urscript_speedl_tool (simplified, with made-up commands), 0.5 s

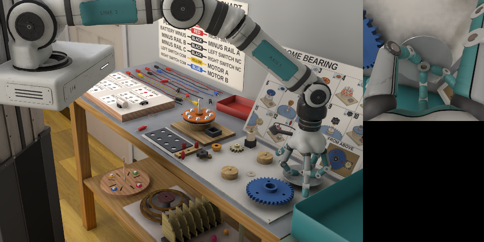R 344 664 1068, 0 100 -1, 99 0 11, 27, tips 0 -21 133, 111 -36 131, 13 17 133, -13 18 133, -113 -36 129. Base. Camera 682, 0 42 91, 100 0 0

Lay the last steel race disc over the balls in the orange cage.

speedl(in_tool([0.001, 0.000, 0.000, 0.00, 0.00, 0.00]), a=5)
rq_move(246)
set_thumb([0.000, 0.014, -0.009])
set_index([-0.001, 0.002, 0.001])
set_middle([-0.007, -0.009, -0.007])
set_ring([0.009, -0.010, -0.007])
set_little([0.005, 0.000, 0.005])
set_base([0.000, 0.000, 0.000])
